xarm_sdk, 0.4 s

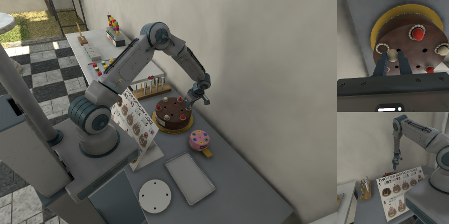R 616 -58 157, 3 28 -96, -99 12 1, 22. Base. Camera -86 -489 882, 54 46 -70, 69 -72 6
arm.set_servo_cartesian([615.7, -57.7, 156.5, 179.7, 16.5, -97.0])
arm.set_gripper_position(172)
base.move(0.0, 0.0, 0.0)

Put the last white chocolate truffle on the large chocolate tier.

arm.set_servo_cartesian([648.4, -36.4, 133.3, 179.7, 17.0, -97.5])
arm.set_gripper_position(163)
